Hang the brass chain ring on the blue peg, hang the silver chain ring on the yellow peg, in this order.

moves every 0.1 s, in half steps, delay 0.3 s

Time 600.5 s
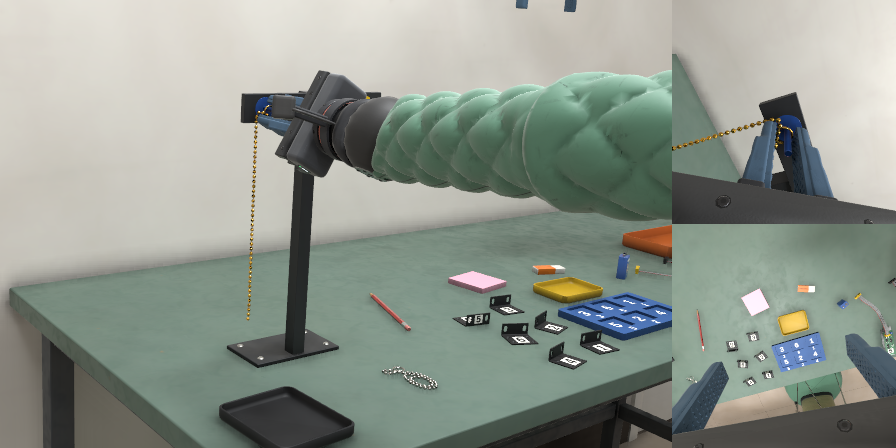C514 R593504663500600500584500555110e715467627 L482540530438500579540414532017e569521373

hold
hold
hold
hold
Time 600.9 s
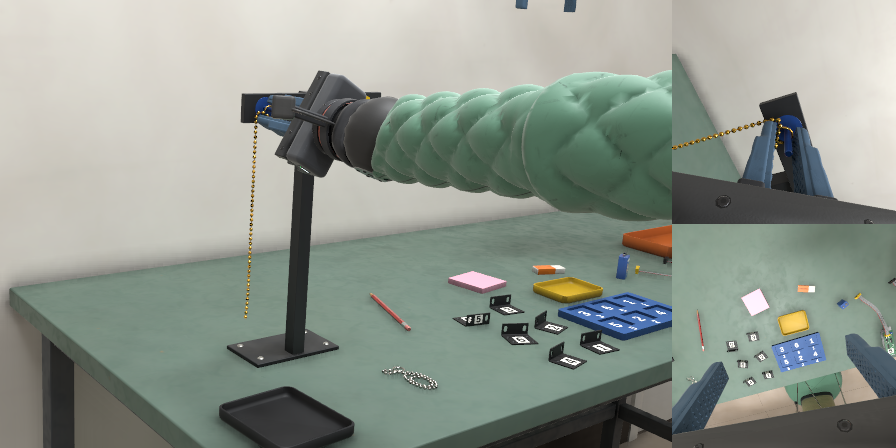C514 R593504663500600500584500555110e715467627 L482540530438500579540414532017e569521373

hold
hold
hold
hold
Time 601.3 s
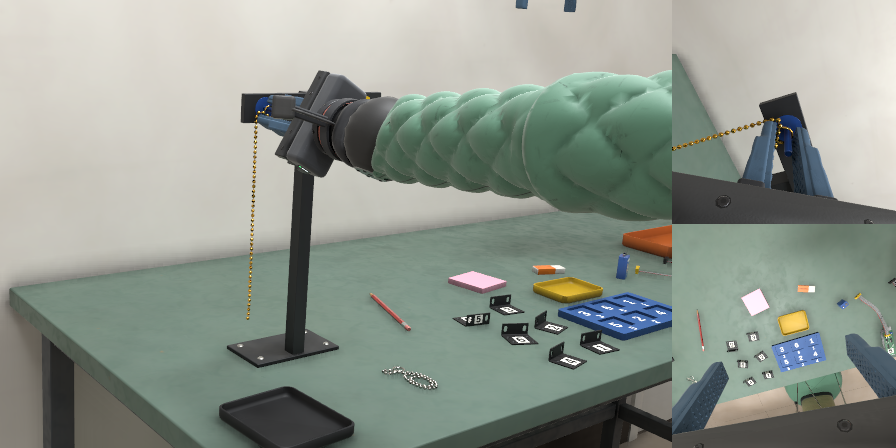C514 R593504663500600500584500555110e715467627 L482540530438500579540414532017e569521373

hold
hold
hold
hold
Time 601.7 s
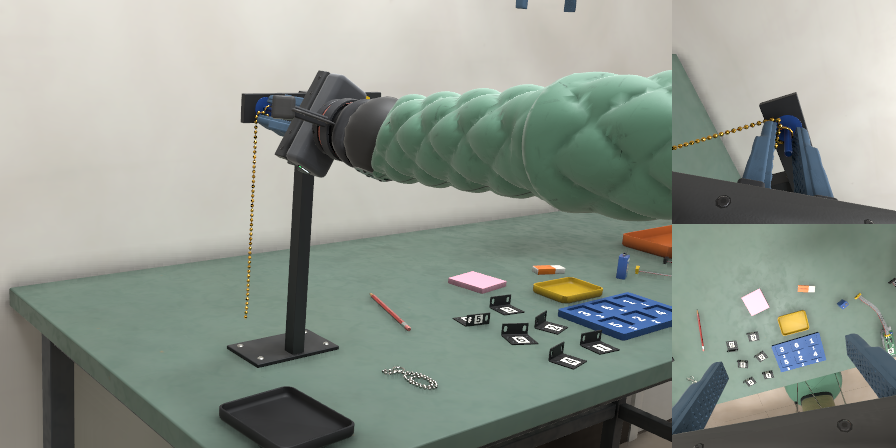C514 R593504663500600500584500555110e715467627 L482540530438500579540414532017e569521373

hold
hold
hold
hold
hold
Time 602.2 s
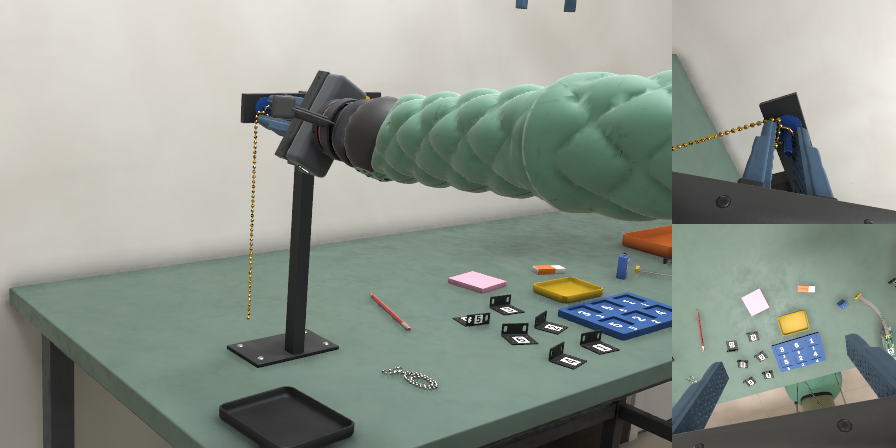C514 R593504663500600500584500555110e715467627 L482540530438500579540414532017e569521373

hold
hold
L503494499500500500519
hold
hold
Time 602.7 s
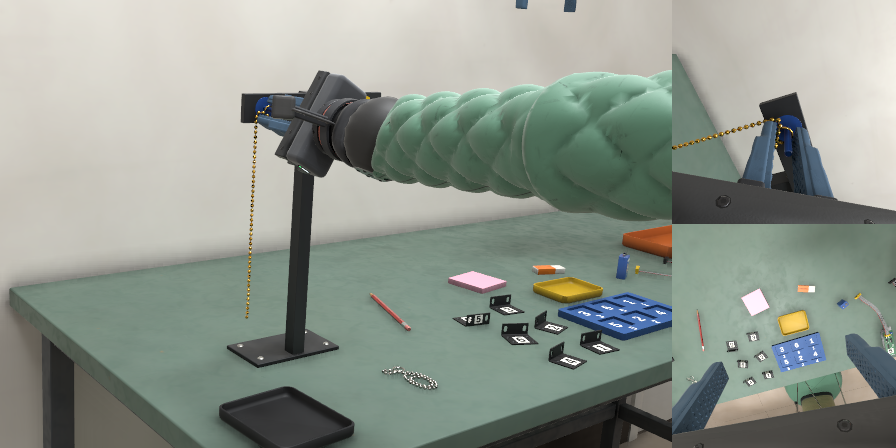C514 R593504663500600500584500555110e715467627 L482540530438500579540414532017e569521373

L504496500
hold
hold
hold
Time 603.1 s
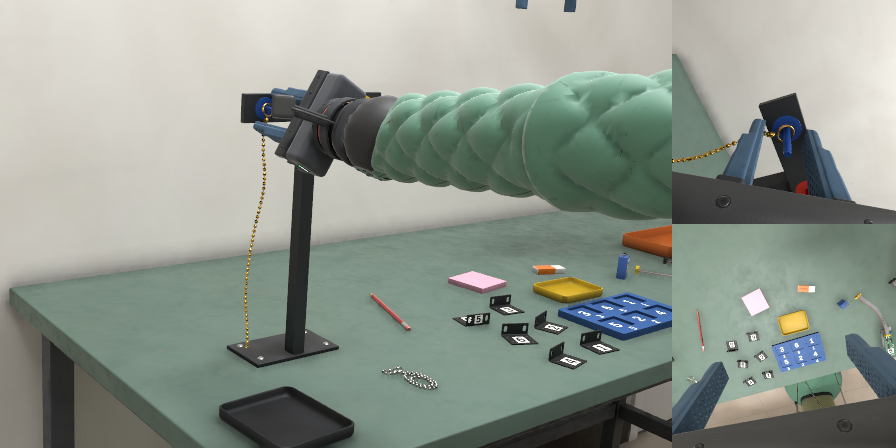C514 R593504663500600500584500555110e715467627 L482540530438500579540414532036e569521373

hold
hold
hold
hold
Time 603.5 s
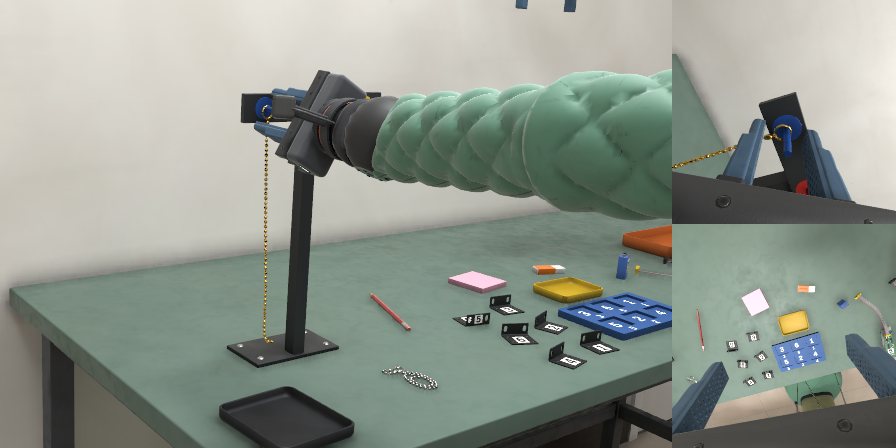C514 R593504663500600500584500555110e715467627 L482540530438500579540414532036e569521373

hold
hold
hold
hold
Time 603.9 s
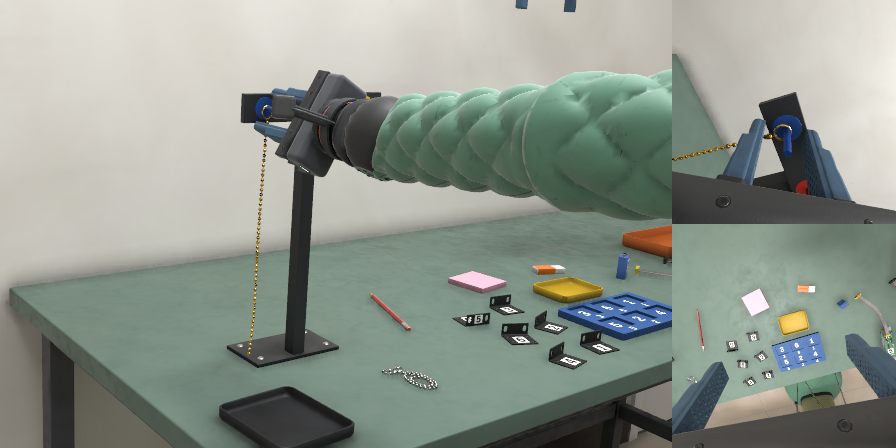C514 R593504663500600500584500555110e715467627 L482540530438500579540414532036e569521373

hold
hold
hold
hold
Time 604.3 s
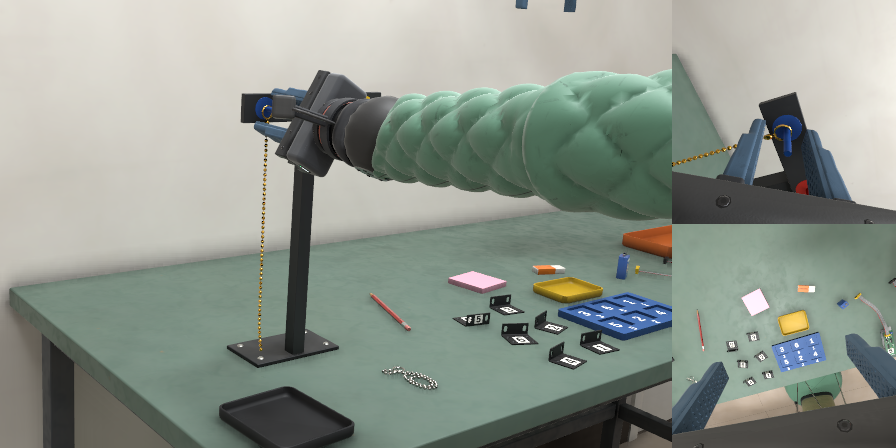C514 R593504663500600500584500555110e715467627 L482540530438500579540414532036e569521373

hold
hold
hold
hold
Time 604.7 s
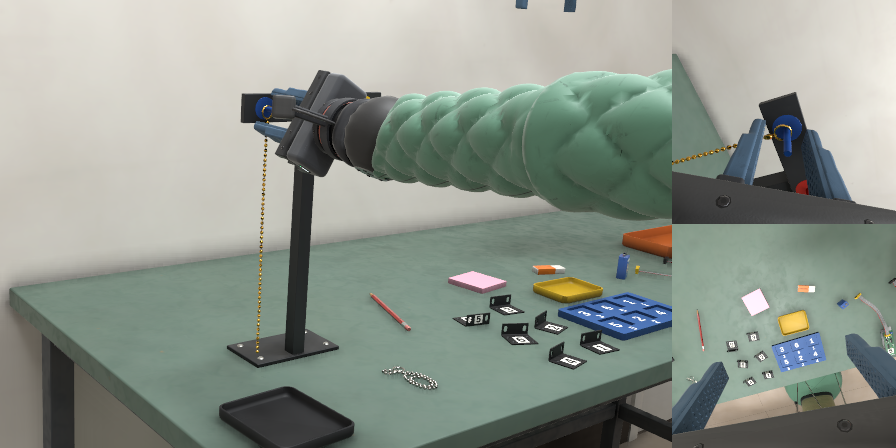C514 R593504663500600500584500555110e715467627 L482540530438500579540414532036e569521373

hold
hold
hold
hold
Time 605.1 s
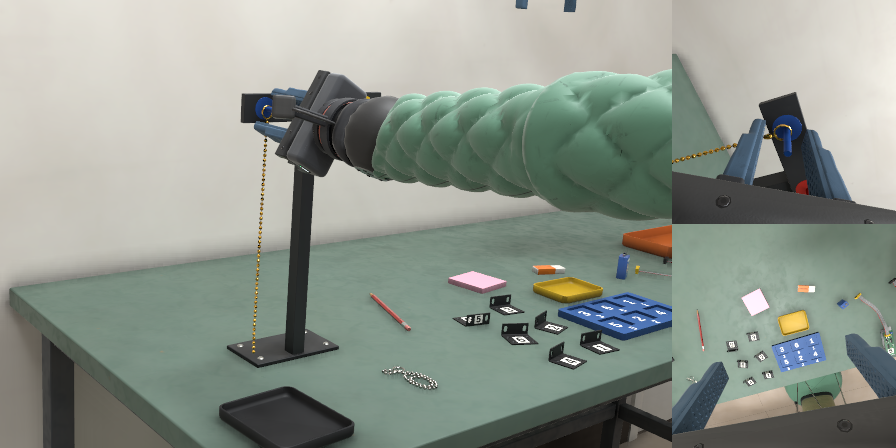C514 R593504663500600500584500555110e715467627 L482540530438500579540414532036e569521373

hold
hold
hold
hold
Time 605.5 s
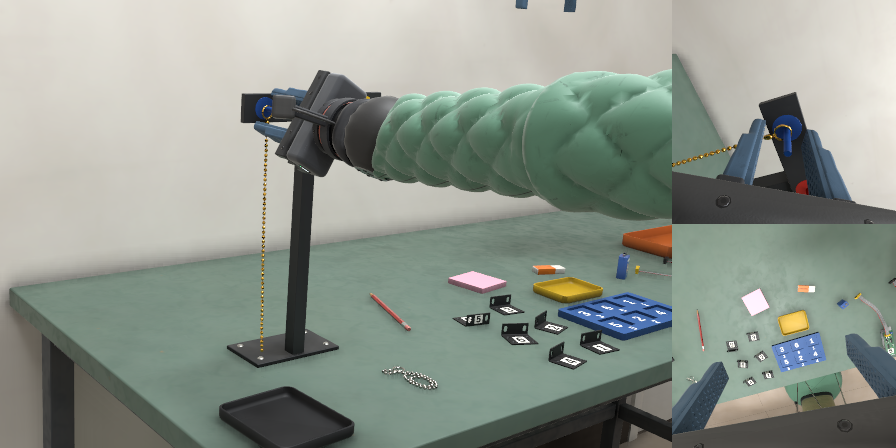C514 R593504663500600500584500555110e715467627 L482540530438500579540414532036e569521373

hold
L510496491
L519496480
L531496461
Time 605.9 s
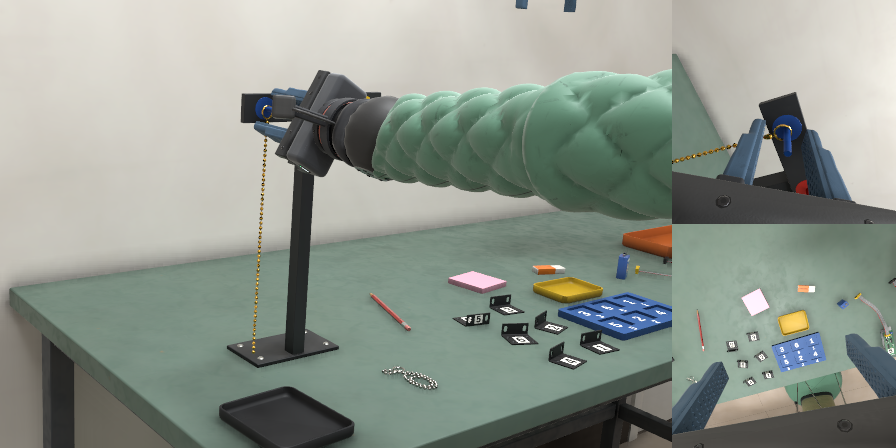C514 R593504663500600500584500555110e715467627 L482540530438500579540414532036e569521373

L542500450500500496497
L545508460496500488500
L542522476494500478500
L536536497493498469497e500462511
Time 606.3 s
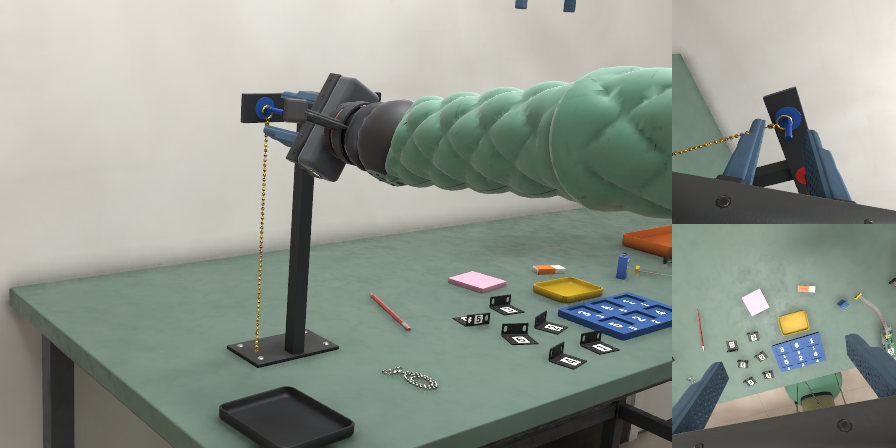C514 R593504663500600500584500555110e715467627 L487541522438501579539414532036e576517366

L530544512493496465500e486470524
L530550521492496462500e476478531
L528550520490494461500e474480532
L531550519489492463500e470486535
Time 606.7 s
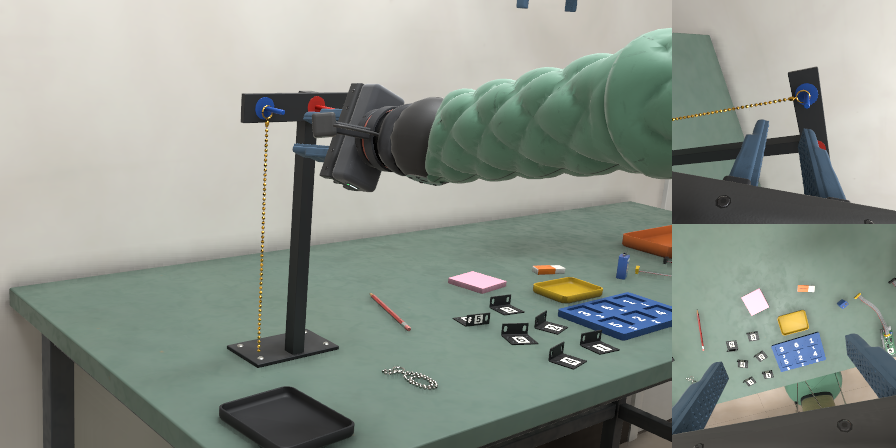C514 R593504663500600500584500555110e715468627 L495548521439517577520409536030e579508366

L534552518489492463500e471482540
L534548518491492464500e471480540
L534550518491488464500e467484543
L532550517489488463500e464492546
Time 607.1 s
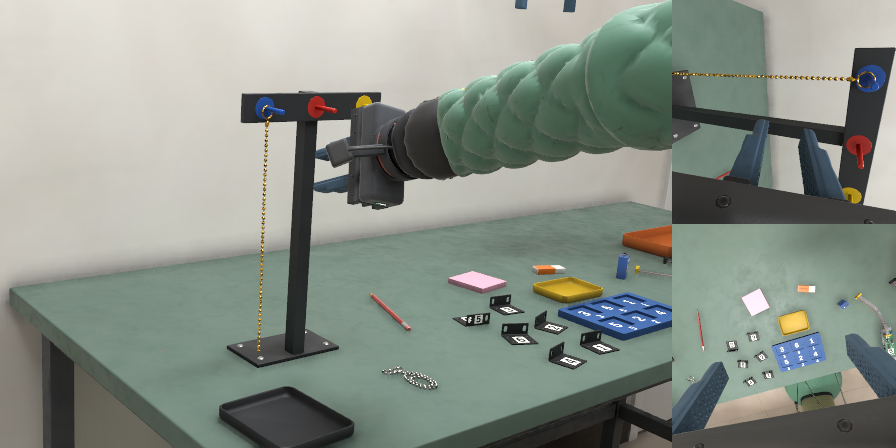C514 R593504663500600500584500555110e715467627 L500560525443539572492410543030e575503371

L532552517488486465500e462506545
L532548517488486467500e460522544
L533548516488484467500e458544539
L533548516488482467500
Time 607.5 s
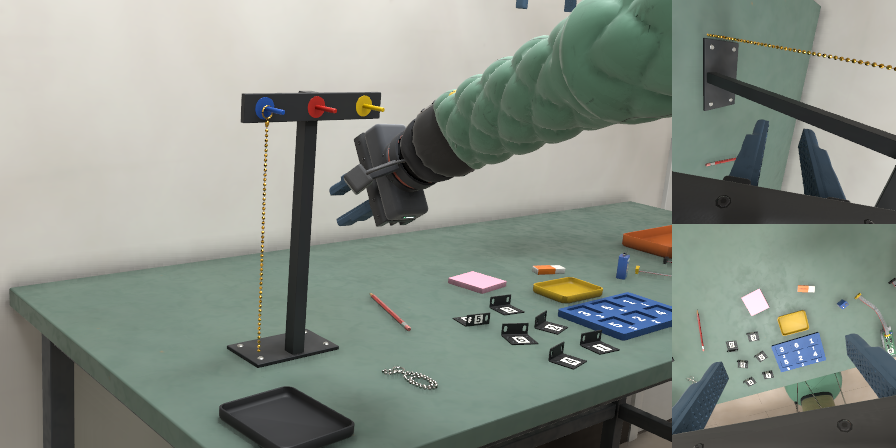C514 R593504663500600500584500555110e715467627 L507572530450559564465419547030e570500379

L533548516487482469500
L534548516487482469500
L534548516487480469500
L533546516484480470500
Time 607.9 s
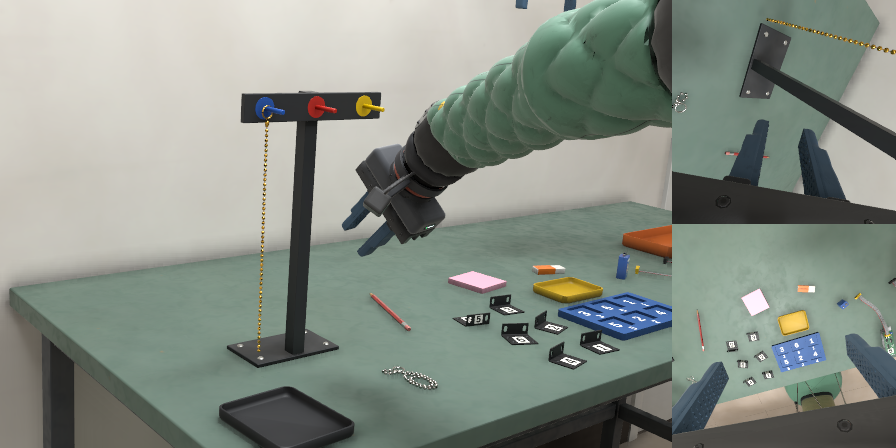C514 R593504663500600500584500555110e715467627 L513583534459575552441435547030e562509385

L532546517484480472500
L534548516483478473500
L533548516482476475500
L533546516482476475500
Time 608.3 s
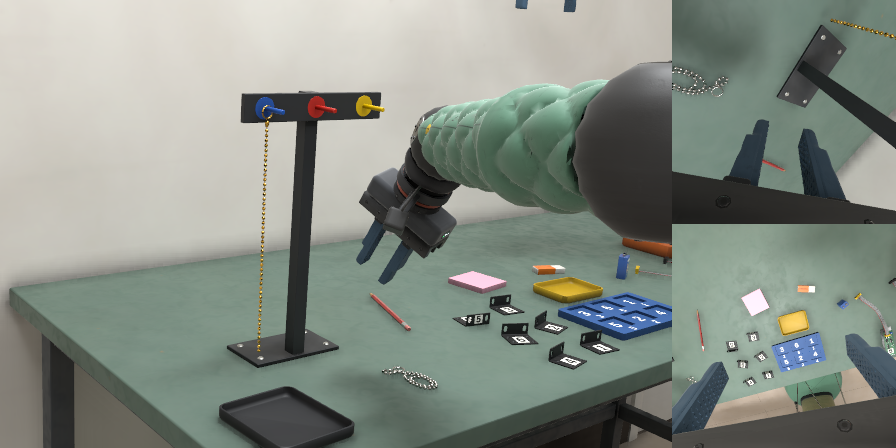C514 R593504663500600500584500555110e715467627 L520594537471588537421456543030e555533392

L531544515481476477500
L528544511481476477500
L523544507479476478500
L515538500478476480500
